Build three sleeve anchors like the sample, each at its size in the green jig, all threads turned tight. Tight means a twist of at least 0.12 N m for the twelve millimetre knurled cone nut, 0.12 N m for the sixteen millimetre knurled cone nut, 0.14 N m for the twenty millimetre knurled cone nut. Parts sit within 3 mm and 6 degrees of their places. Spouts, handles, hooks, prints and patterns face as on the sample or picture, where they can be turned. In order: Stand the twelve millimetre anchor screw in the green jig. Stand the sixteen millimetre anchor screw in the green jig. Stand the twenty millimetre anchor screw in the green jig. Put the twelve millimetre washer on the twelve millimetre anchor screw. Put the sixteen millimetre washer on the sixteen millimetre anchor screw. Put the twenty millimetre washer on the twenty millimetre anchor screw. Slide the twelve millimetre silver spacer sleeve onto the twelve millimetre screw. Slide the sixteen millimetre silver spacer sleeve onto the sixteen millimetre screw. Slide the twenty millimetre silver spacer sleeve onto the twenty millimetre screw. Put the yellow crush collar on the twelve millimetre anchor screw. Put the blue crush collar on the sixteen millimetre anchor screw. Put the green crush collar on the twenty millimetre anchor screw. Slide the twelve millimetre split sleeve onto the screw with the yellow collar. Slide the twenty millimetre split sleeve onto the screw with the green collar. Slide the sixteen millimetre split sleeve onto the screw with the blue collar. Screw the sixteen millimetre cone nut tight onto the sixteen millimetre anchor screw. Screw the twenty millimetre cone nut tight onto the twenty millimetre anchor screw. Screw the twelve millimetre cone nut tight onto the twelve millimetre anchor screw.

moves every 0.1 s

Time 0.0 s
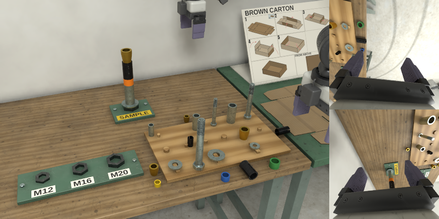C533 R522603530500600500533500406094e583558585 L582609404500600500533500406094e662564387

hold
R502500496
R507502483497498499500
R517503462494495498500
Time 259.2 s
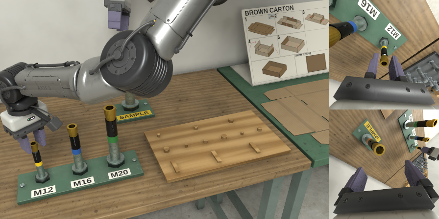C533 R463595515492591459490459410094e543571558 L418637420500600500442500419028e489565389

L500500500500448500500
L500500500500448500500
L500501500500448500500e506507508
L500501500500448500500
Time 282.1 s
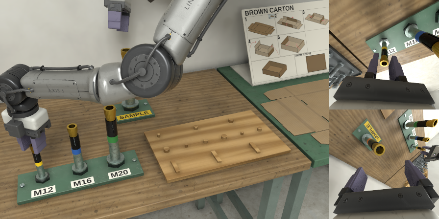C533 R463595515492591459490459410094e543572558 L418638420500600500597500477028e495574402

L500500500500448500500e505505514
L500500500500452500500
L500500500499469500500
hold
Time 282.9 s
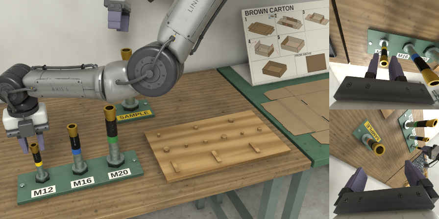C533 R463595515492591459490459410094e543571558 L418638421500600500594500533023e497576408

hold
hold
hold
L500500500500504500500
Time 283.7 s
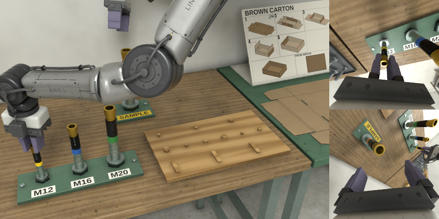C533 R463595515492591459490459410094e543571558 L418638421500600500596500473018e496574403

L500500500500552500500
L500500500500552500500
L500500500500552500500
L500500500500553500500
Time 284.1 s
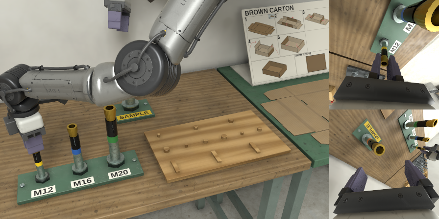C533 R463595515492591459490459410094e543571558 L418638421500600500549500413018e493571397

L500500500500553500500
L500500500500552500500e491489486
L500500500500552500500
L500500500500552500500
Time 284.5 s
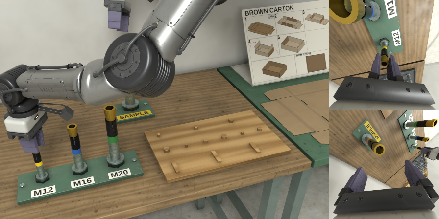C533 R463595515492591459490458410094e543571558 L418638420500600500473500404018e490567391

L500500500500552500500
L500500500499552500500
L500500500499553500500
L500500500500553500500
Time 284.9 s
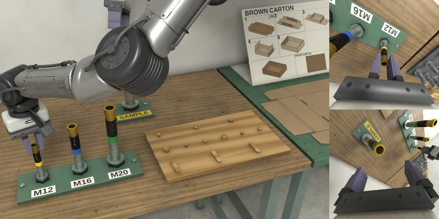C533 R463595515492591459490459410094e543571558 L418638420500600500413500450018e487563388

L500500500500552500500
L500500500500552500500
L500500500500553500500
L500500500500553500500
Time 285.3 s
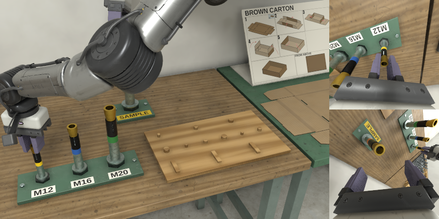C533 R463595515492591459490459410094e543571558 L418638420500600500403500525019e484560385

L500500500500553500500
L500500500500553500500
L500500500500553500500
L500500500500553500500
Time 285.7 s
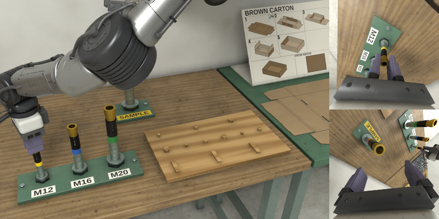C533 R463595515492591459490459410094e543571558 L418638420500600500450500586019e482557384

L500500500500552500500
L500500500500552500500
L500499500500553500500
L500499500500550500510
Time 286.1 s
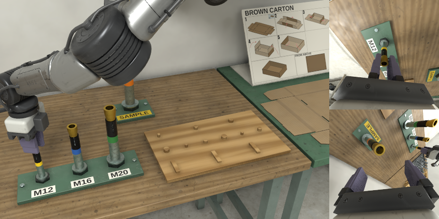C533 R463595515492591459490459410094e543571558 L418638420500600500524500597019e480554383

L500500500500531500500
L500500500500512500500
L500500500
hold
hold
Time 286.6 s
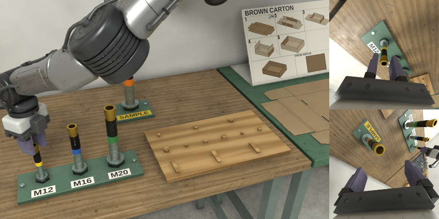C533 R463595515492591459490459410094e543571558 L418638420500600500542500591029e479553383

hold
L500500500500480500500
L500500500500461500500
L500500500500454500500
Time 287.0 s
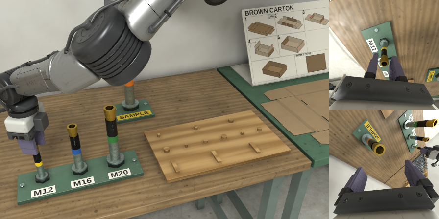C533 R463595515492591459490459410094e543571558 L418638420500600500507500600029e480554383

L500500500500454500500
L501500500500453500500
L500500501500453500500
L500500500500454500500
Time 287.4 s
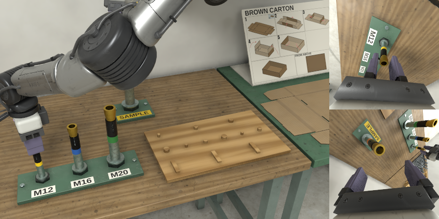C533 R463595515492591459490459410094e543571558 L418638421500600500441500581029e482556384

L500501500500454500500
L500500500500454500500
L500500500500453500500
L500500500500453500500
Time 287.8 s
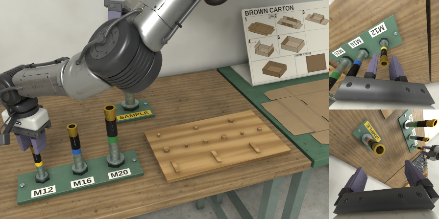C533 R463595515492591459490459410094e543571558 L418638420500600500403500524029e484559385

L500501500501457500500
L500505499505473500500
L500509498510490500500
L500510497514498501500
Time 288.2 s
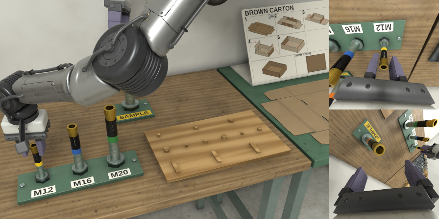C533 R463595515492591459490459410094e543571558 L418641420499599511400500491029e487562386

L501510498516500501500
L501510498516501502500
L500511498516501502500
L500510498516500502500
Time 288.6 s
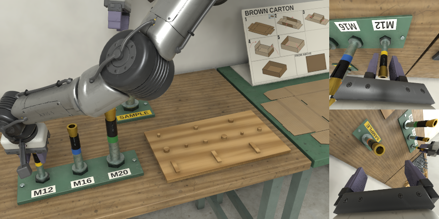C533 R463595515492591459490459410094e543571558 L418645419497594534400500491029e489564385

L500510498516500501500
L501509497515500501500
L500508498512500501500
L500505498507500501500
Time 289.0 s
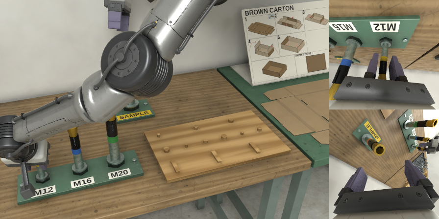C533 R463595515492591459490459410094e543571558 L418649418496586551400500491029e489566389

hold
hold
L500500500499500500487
hold
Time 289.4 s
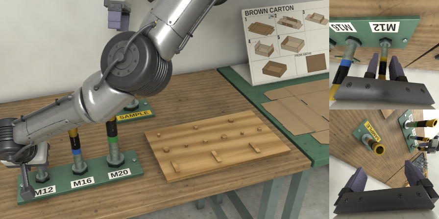C533 R463595515492591459490459410094e543571558 L418649418495585553400500491029e489566390

hold
hold
hold
hold
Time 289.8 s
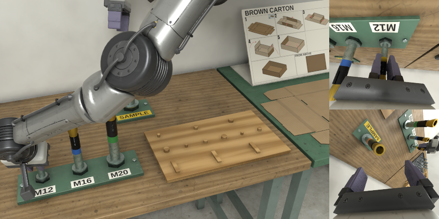C533 R463595515492591459490459410094e543571558 L418649418495585553400500491017e489566390

L500500500500500500497
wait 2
L500500500500496500500
L501500500500492500500
L501500500500490500500
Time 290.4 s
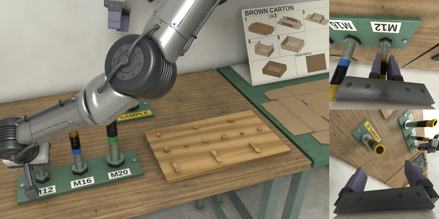C533 R463595515492591459490459410094e543571558 L418649418491585552401500483017e491566388

L501500500500490500500
L500500500500493500500
L500500500500497500517
hold
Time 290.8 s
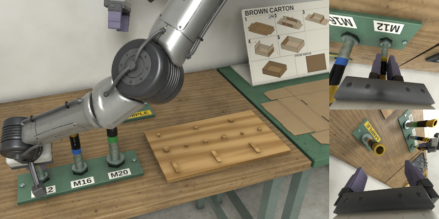C533 R463595515492591459490459410094e543571558 L418649418487585551403500475017e494568386

hold
hold
hold
hold
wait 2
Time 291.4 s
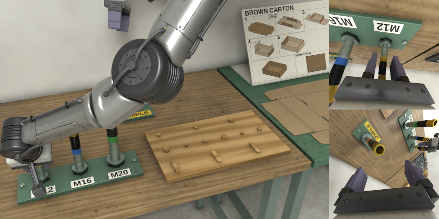C533 R463595515492591459490459410094e543571558 L418649418487585551403500475034e494568386

L503500490
L507500481
L517498479500499500500e516498475
L526495487
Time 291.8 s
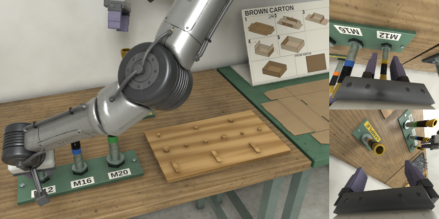C533 R463595515492591459490458410094e543571558 L423648411486585551403500474034e498567380

L535493497
L539491508
L539491514
L535492517
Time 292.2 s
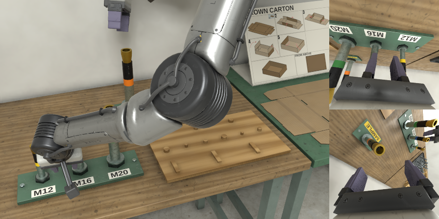C533 R463595515492591459490458410094e543571558 L438645414486585551403500474034e512566367

L521494521
L507497524
L497498524
L495499520
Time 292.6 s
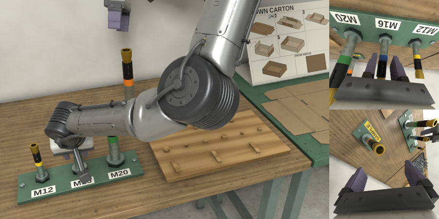C533 R463595515492591459490459410094e543571558 L442643425486585551403500474034e514567367

L497500511
L499500504
hold
L501501500500500500488
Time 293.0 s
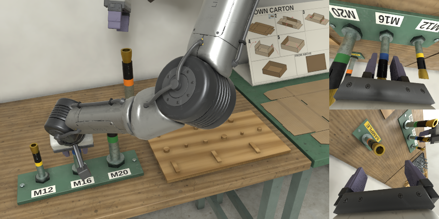C533 R463595515492591459490459410094e543571558 L442643426486585551403500474034e513568369

hold
hold
hold
hold
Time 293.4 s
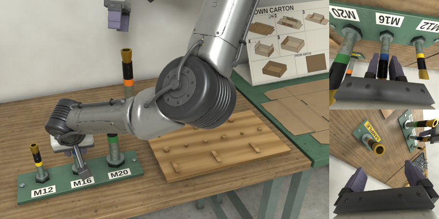C533 R463595515492591459490459410094e543571558 L442643426486585551403500474024e514568369

hold
L500500500500500500497
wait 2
L500500500500496500496
L500500500500492500508
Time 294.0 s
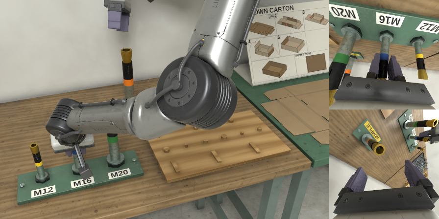C533 R463595515492591459490459410094e543571558 L442643426484585550404500470023e514568369

L501500500500493500500
L500500500500497500519
hold
hold
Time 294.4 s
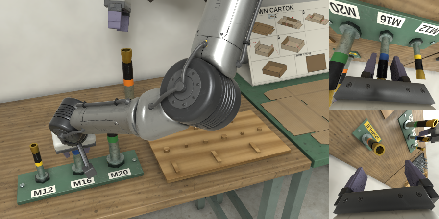C533 R463595515492591459490459410094e543571558 L442643426482585550406500466042e515569369

hold
hold
hold
L503496493
L506490485
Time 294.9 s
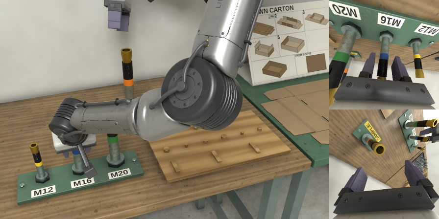C533 R463595515492591459490459410094e543571558 L443642425482585550406500466042e516568368

L508484477
L509478473500500500528
L509473473
L508471475
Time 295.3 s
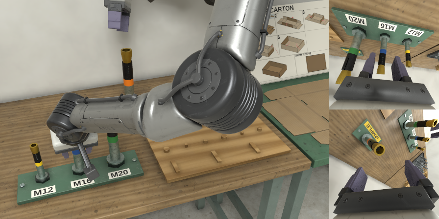C533 R463595515492591459490458410094e543571558 L447632413482585549406500466042e520560356

L506476482
L505483488
L503492494
hold
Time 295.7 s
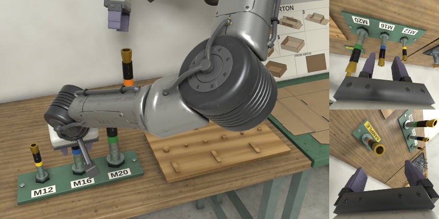C533 R463595515492591459490458410094e543571558 L449626409482585550406500466042e522553349

hold
hold
L500500500
hold
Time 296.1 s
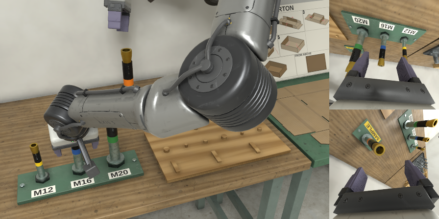C533 R463595515492591459490459410094e543571558 L449626409482585550406500466070e522553349

hold
hold
hold
hold
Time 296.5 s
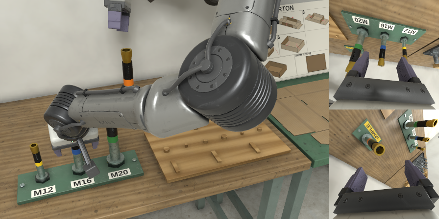C533 R463595515492591459490459410094e543571558 L449626409482585550406500466070e522553349

hold
hold
hold
hold
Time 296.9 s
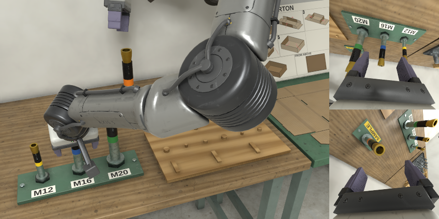C533 R463595515492591459490459410094e543571558 L449626409482585550406500466070e522553349

done
